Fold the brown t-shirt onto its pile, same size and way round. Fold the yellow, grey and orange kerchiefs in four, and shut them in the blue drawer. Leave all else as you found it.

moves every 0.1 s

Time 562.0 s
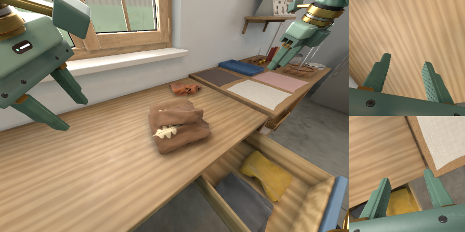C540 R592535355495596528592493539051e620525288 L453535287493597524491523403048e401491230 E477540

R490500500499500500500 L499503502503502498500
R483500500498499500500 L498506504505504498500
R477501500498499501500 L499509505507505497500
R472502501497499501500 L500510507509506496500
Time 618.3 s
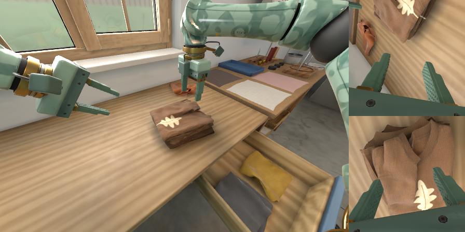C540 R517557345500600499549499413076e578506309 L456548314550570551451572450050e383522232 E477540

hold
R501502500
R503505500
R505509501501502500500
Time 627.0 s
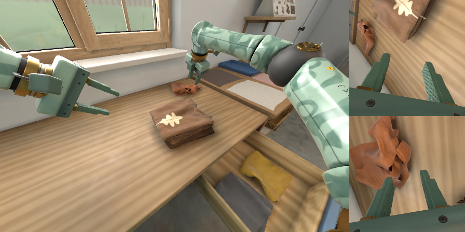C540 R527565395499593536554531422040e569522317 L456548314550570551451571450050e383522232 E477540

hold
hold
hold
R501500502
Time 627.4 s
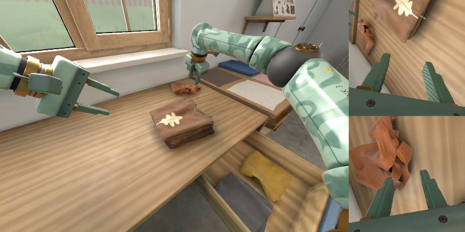C540 R527566395500593537554531422040e569523317 L456548314550570551451572450050e383522232 E477540

R501502504
R501505507
R501507510500500499500
R502510513499500499500
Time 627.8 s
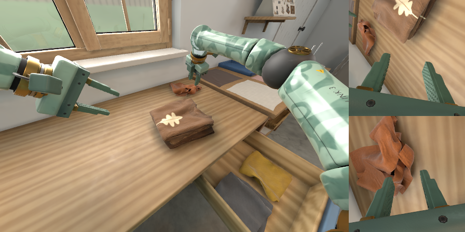C540 R528567398500593537554531421040e566524318 L456548314550570551451571450050e383522232 E477540

R503510514499500499500
R503509514
R502508512500500499500
R502506509
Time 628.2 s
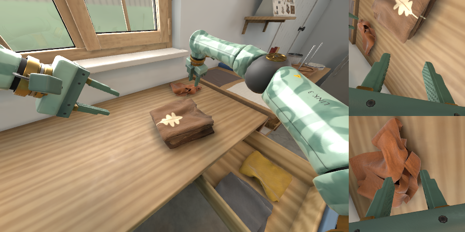C540 R529572404501594535554529421040e556528319 L456548314550570551451571450050e383522232 E477540

R501504506500501499500
hold
R500500500
hold
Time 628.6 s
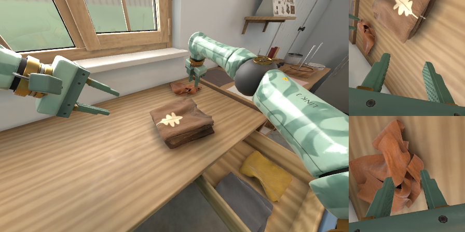C540 R529573406502594535554528420040e551529318 L456548314550570551451571450050e383522232 E477540

hold
hold
R501500500
R502502500
R502505501
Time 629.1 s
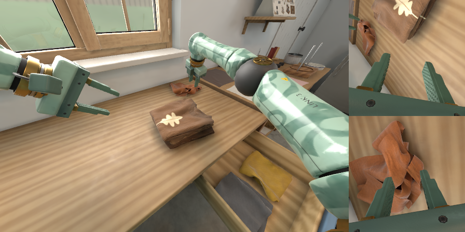C540 R530574406503594535554528421040e552530319 L456548314550570551451572450050e383522232 E477540

R502507502501499500500
R502509502
R503510501501500501500
R502511500
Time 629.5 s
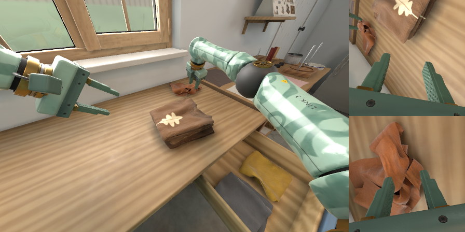C540 R531578407502593536554529421040e553532319 L456548314550570551451572450050e383522232 E477540

R501511500
R501511500
R501511499
R501510499
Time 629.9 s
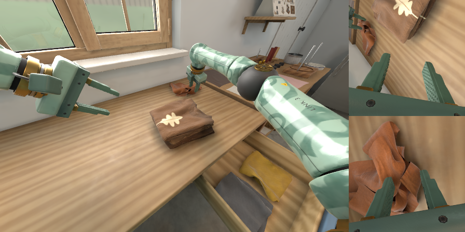C540 R531583407502593536554529421040e555534319 L456548314550570551451572450050e383522232 E477540

R501508499
R500506499
R500504499
hold
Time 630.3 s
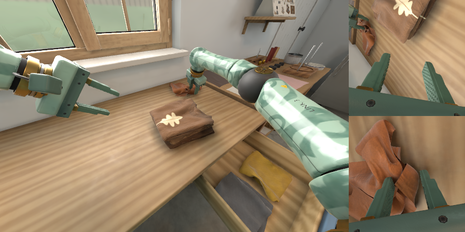C540 R531586407502593536554530421040e556536320 L456548314550570551451572450050e383522232 E477540

hold
hold
R501499498500500500493
R502498497500500500486e508494499
R503497496e510493499
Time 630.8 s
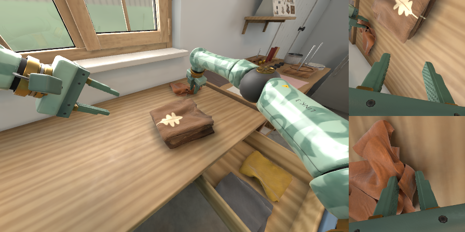C540 R532586406502593536554529421026e558535319 L456548314550570551451571450050e383522232 E477540

R503497495500500500493
R503498495
R503498496
hold
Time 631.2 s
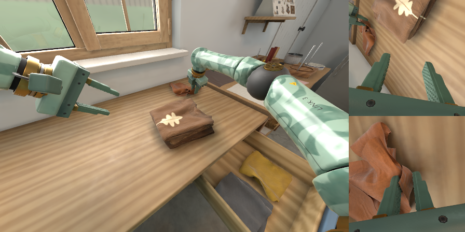C540 R533585405502593536554529421019e562533319 L456548314550570551451572450050e383522232 E477540

hold
hold
R501497498500500500494
R502496496500500500481
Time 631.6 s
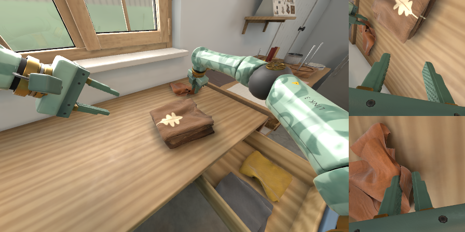C540 R533585404502593536554529421003e563533319 L456548314550570551451571450050e383522232 E477540

R503496495
R503497495
hold
R501498499
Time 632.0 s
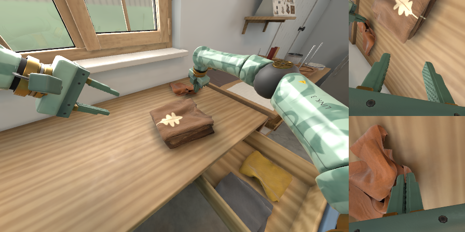C540 R534584403502593536554529421002e566532319 L456548314550570551451572450050e383522232 E477540

hold
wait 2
R500497499
R500493499501500501500
R500489498501499502500
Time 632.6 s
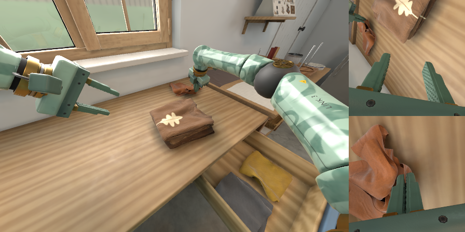C540 R534583403501593536554530421002e566531319 L456548314550570551451572450050e383522232 E477540

R500486497501499502500
R500484497501500502500
R500482497501500503500
R500482498501499503500
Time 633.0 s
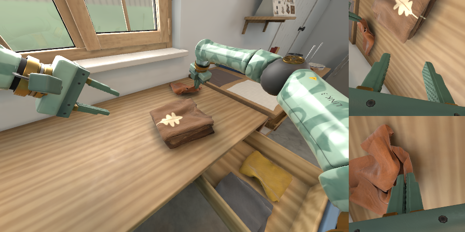C540 R534577402498593538553533422002e569529318 L456548314550570551451572450050e383522232 E477540

R500485498501499502500
R499488498501500501500
R500491498501500501500
R500495499
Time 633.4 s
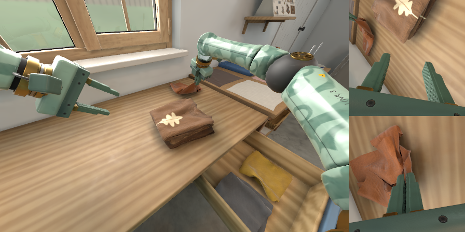C540 R533572401496592539553535423002e571527318 L456548314550570551451572450050e383522232 E477540

hold
hold
R500499499
hold
R500498499 L500499499
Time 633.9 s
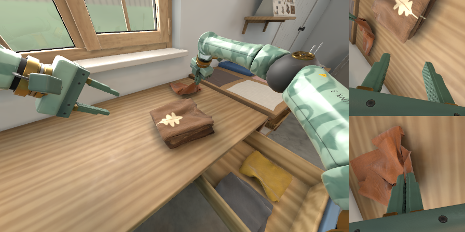C540 R533571401495592539553535423002e571527318 L456548314550570551451572450050e383522232 E477540

R500494500501500501500 L498499498499500499500
R499488500502500503500 L496498496497499498500
R499481500504500504500 L493497493496498497500
R499476500505500504500 L492496492495498496500
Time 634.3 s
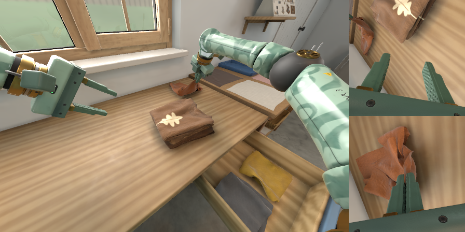C540 R533567402492591542552539424002e573525317 L454547313551570550453571447050e382523230 E477540

R497471501506499505500 L490496490494498495500
R496469501507499506500e511489495 L489496489493498495500
R496467501508500507500e511487495 L488496489493498495500
R496467500507500506500 L489496490493497495500
